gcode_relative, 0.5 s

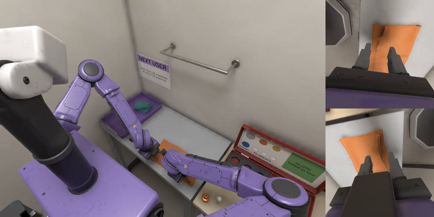R 356 -88 866, 28 -3 -96, -96 6 -28, 40. L 363 87 867, 27 0 -96, 96 -8 27, 40. Base. Camera 34 -278 1638, 56 48 -68, 60 -80 -7

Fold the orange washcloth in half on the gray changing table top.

T1 G91 G1 X0.6 Y-0.4 Z2.6 A0.2 B1.0 C0.0 S39.9
T2 G91 G1 X0.6 Y-0.2 Z2.5 A-0.2 B1.0 C0.0 S40.4
